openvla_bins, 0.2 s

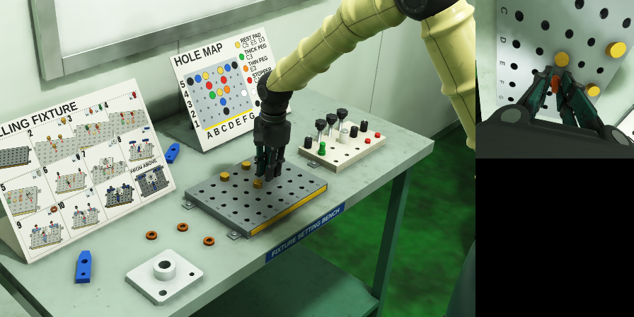R 80 29 1583, -4 85 53, -71 -40 58, 18. Camera 913, 3 -85 -53

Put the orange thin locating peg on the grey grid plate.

128 131 130 128 128 128 0
